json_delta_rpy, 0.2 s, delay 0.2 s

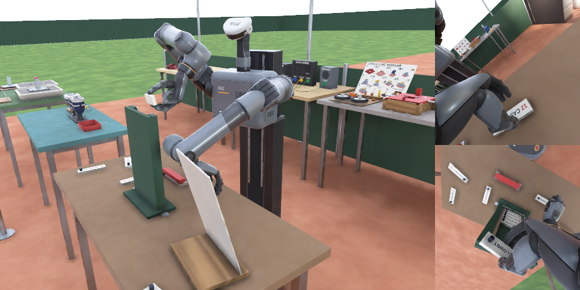R 583 -14 375, 87 -46 -17, -10 17 -98, 27, tips 17 25 123, 26 69 124, 6 69 124, -14 42 56. L 545 192 52, -1 -1 -100, 95 -30 -1, 44, tips 16 -16 124, 26 -77 125, 6 -77 125, -13 -40 67. Base. Camera 1345 895 612, -73 -60 -34, -63 78 -3

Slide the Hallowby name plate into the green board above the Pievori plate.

{"right": {"position": {"x": 15.4, "y": 0.6, "z": -2.5}, "rotation": {"roll": -2.7, "pitch": -1.9, "yaw": 3.3}, "grip": 0.13}}
